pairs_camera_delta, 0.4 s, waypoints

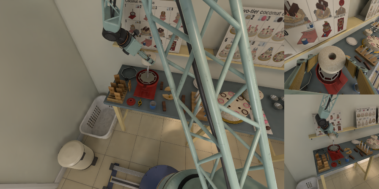R 40 -267 867, 56 16 81, 53 68 -50, 110. Base. Camera 844, 0 -59 -81

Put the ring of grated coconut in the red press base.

position x=+0 y=+61 z=+83 rotation rx=+0.1 ry=+0.0 rz=-0.5 grip=-5 | base forward=+0 left=+0 turn_left=+0.0
